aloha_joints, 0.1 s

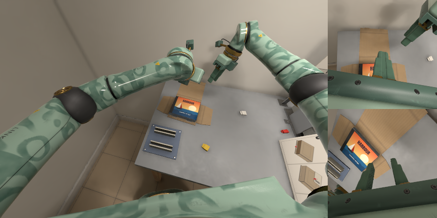R joints 75 41 -56 61 -135 118 -53, 578 -324 148, -4 31 -95, 47 -83 -29, 37. L joints 79 -7 -78 75 59 -72 -117, 553 -201 198, 55 -49 -68, -66 -75 1, 0. Torso joints 339. Base. Head -9 53. Camera 139 -11 547, 59 -9 -80, -15 -99 0
[1.371, -0.121, -1.363, 1.309, 1.024, -1.258, -2.039, 0.00, 1.301, 0.716, -0.977, 1.063, -2.362, 2.054, -0.922, 0.33, 0.339, 0.000, 0.000, 0.000, -0.150, 0.932]

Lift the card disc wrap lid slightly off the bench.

[1.370, -0.119, -1.363, 1.312, 1.022, -1.256, -2.041, 0.00, 1.400, 0.666, -1.082, 0.960, -2.404, 2.070, -1.090, 0.36, 0.339, 0.000, 0.000, 0.000, -0.149, 0.931]
